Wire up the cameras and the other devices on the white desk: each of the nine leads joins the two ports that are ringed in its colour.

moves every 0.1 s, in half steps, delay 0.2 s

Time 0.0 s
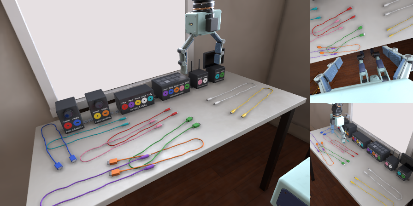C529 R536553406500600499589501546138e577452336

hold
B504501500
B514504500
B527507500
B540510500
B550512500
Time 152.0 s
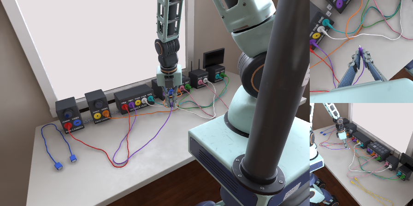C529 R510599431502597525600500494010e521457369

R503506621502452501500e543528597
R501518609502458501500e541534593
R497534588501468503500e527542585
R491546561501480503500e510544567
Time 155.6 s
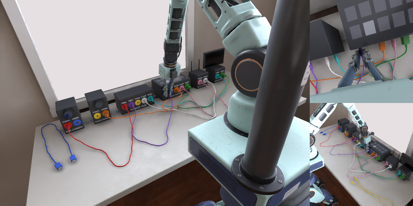C529 R508612479488597523589500545011e529475409

R501496498
R506486492
R515472480500498500506
R530458465500492500500
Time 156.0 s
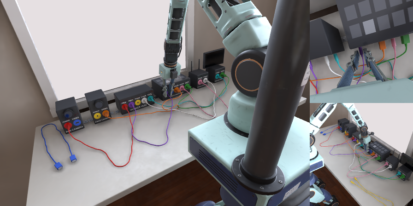C529 R508611479488597523589500545019e529475409

R552458455498480499500
R580476449498460499500
R598496448498446499500
R607500448500440500500
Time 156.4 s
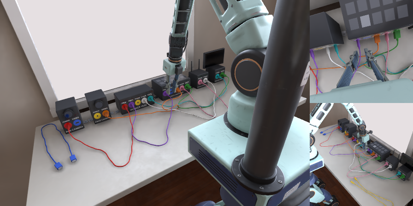C529 R515603471487597522586500551025e537467403

R603500446499440502500
R605500447498438499500
R606502450498440499500
R607502448498440499500
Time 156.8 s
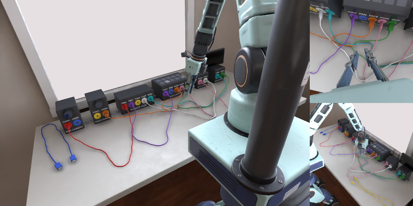C529 R537603459479596515556499583025e563462401

R608504446498440499500
R607508448498440499500
R602514450498444499500
R589520455498450499500
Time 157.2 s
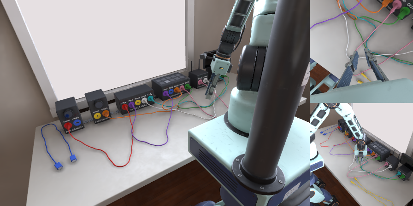C529 R560603448474597504513500599025e582462396

R572522463498458499500
R557526474499468497500
R536526483501480498500
R517520492501490498500
